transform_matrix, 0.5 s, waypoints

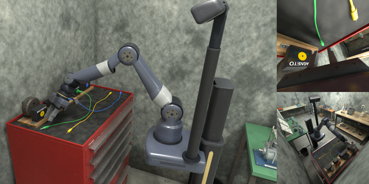R 680 133 58, 39 49 -78, -79 61 -1, 32. Base. Camera 118 1097 695, 10 -91 -41, -99 -15 8
matrix: -0.477 -0.789 0.388 0.680 -0.617 0.615 0.491 0.133 -0.626 -0.005 -0.780 0.058; gripper: 0.032
base: 0.000 0.000 0.000

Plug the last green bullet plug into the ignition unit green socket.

matrix: -0.483 -0.784 0.391 0.689 -0.614 0.621 0.487 0.147 -0.625 -0.005 -0.781 0.016
